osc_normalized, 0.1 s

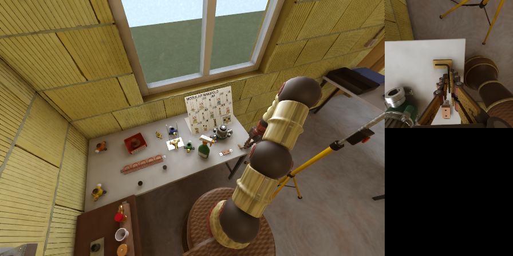R 397 -422 28, 4 17 -99, -100 1 -4, 4. Base. Camera 46 156 946, 57 -23 -79, -38 -93 0

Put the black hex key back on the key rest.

[0.000, 0.002, -0.012, 0.000, 0.000, 0.000, 1.00, 0.000, 0.000, 0.000]
